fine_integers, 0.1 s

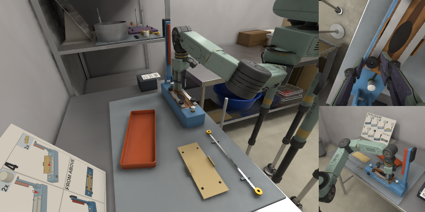R 642 -82 906, 0 0 -100, 73 68 0, 36. Base. Camera 749 674 1281, 2 -84 -55, -100 2 -6
64220,-8198,90607,-12568,-28777,8,3561,0,0,0

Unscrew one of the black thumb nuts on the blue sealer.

64318,-8232,90593,-12693,-28718,4,0,-28,6,1
